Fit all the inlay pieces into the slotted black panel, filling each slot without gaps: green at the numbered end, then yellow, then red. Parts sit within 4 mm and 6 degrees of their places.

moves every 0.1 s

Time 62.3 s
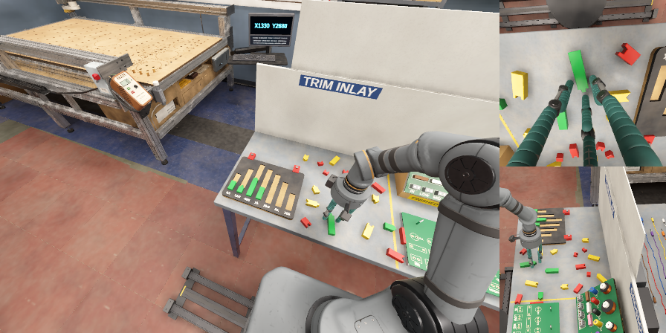C550 R576667329500600500405500469040e582550289

hold
R500499500500499500484
hold
R500500500
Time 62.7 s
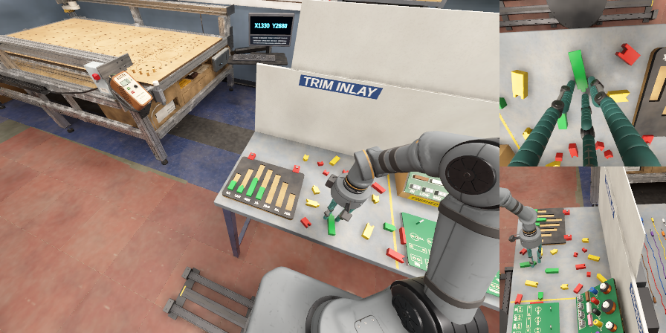C550 R576667330500600500405500468029e582550289

hold
hold
hold
R500499500
R500496500
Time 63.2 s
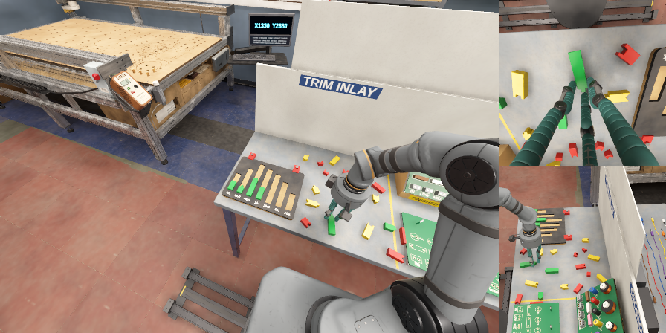C550 R576667329500600500405500469027e582550289

R500491500
R500485500
R500485500
R500490500
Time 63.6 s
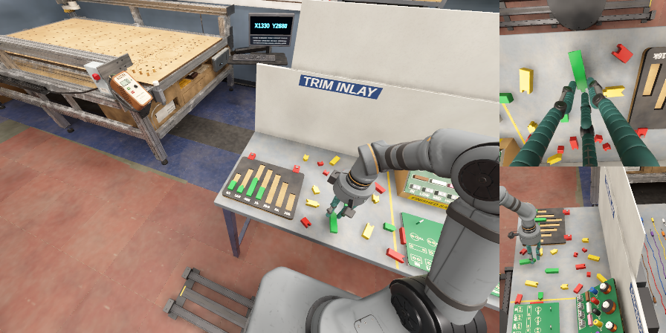C550 R576661330500600500405500469027e583548286

R500495500
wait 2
R500500500
hold
R498499501
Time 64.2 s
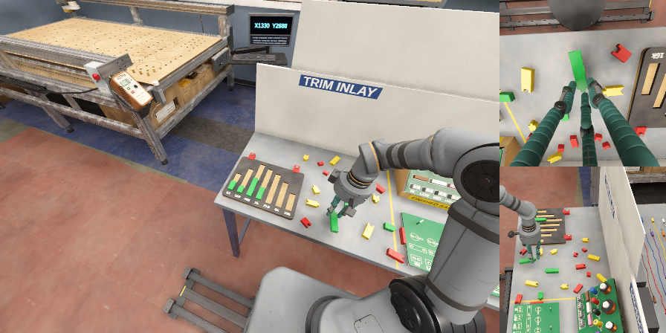C550 R576660329500600500405500469027e583548285

R495497503500501500500
R486494509500502500500
R473492516500502501500
R462494522499503500500
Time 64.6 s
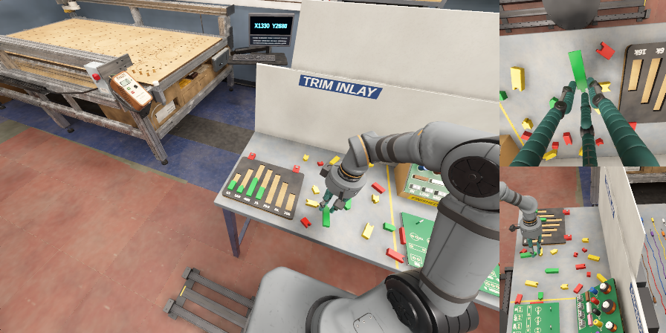C550 R568657335499600500404499471027e580548288

R456497525500504500500
R455499526500503500500
R455499526500503501500
R455500527501504501500
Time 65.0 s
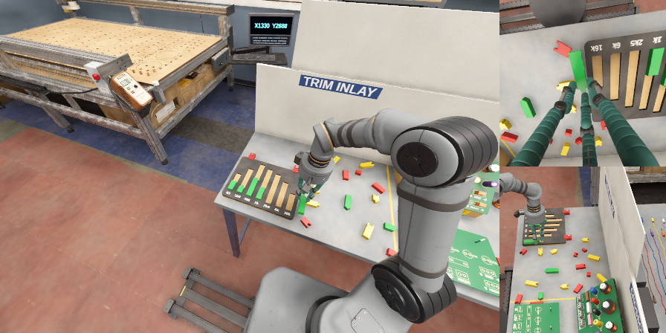C550 R548657346500600498403499477027e569551299

R454500527501504501500
R456500525501504500500
R459500524501503500500
R466501520501502501500
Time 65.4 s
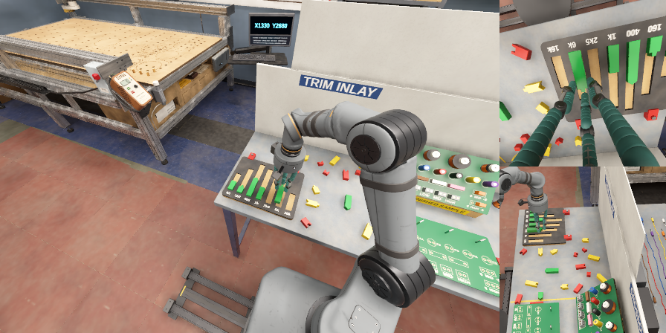C550 R529657357500600499402499482027e556556310

R476502514501502501500
R486504509
R494506504
R498506501
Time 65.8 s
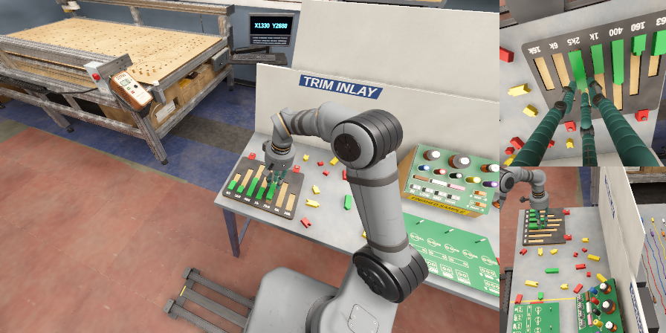C550 R523659360499600500401499483027e551559315

R500504500
hold
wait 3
R500501500
R500504500
